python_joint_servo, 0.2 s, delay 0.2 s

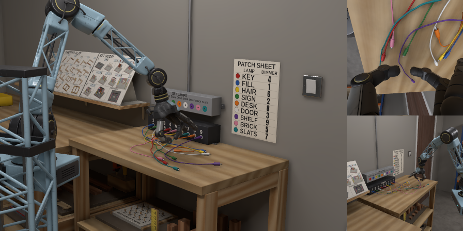R joints -14 25 -56 121 21 34 -35, 524 -355 90, 8 -25 -96, 94 -30 16, 22, tips 0 -24 158, 30 125 157, 0 22 160, -30 125 156. Torso joints 409. Base. Camera -1297 -1089 573, 91 37 -19, 38 -93 1
arm.servo_j([-0.248, 0.429, -0.984, 2.106, 0.369, 0.587, -0.614])
arm.gripper.move(0.022)
arm.move_thumb(0.000, -0.024, 0.158)
arm.move_index(0.030, 0.125, 0.157)
arm.move_middle(0.000, 0.022, 0.160)
arm.move_ring(-0.030, 0.125, 0.156)
torso.move(0.409)
base.move(0.000, 0.000, 0.000)

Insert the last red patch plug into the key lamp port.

arm.servo_j([-0.297, 0.514, -1.090, 2.155, 0.361, 0.666, -0.371])
arm.gripper.move(0.023)
arm.move_index(0.030, 0.125, 0.156)
